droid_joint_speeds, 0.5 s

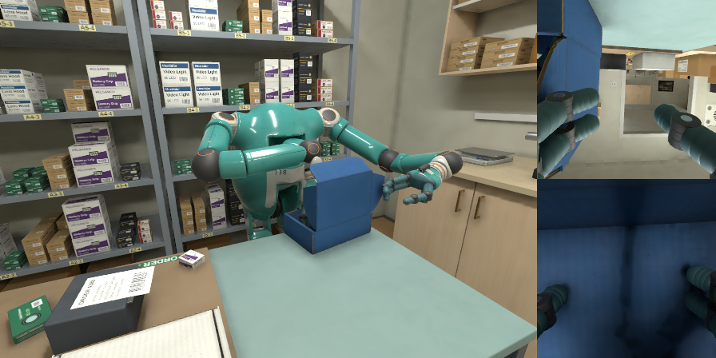R joints 78 40 -64 111 -125 92 -14, 474 -52 22, 39 1 -92, 13 -99 4, 92, tips 0 -55 146, 12 54 147, -12 54 147. L joints 53 42 -19 74 -62 70 23, 570 109 128, 13 -96 -25, 99 13 1, 42, tips 0 30 145, 12 -29 146, -12 -29 146. Torso joints 478. Base. Camera 1043 -442 392, -89 34 -30, 37 93 -3

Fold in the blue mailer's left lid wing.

[0.01, 0.00, 0.01, 0.00, 0.01, 0.01, 0.00, 0.25, 0.000, 0.000, 0.000, 0.000, 0.000, 0.000, 0.000, -0.003, 0.001, -0.26, 0.14, 0.05, 0.46, 0.01, -0.14, 0.16, 0.67, 0.000, 0.000, 0.000, 0.000, 0.000, 0.000, 0.000, 0.000, 0.000, 0.000, 0.000, 0.000, 0.000]
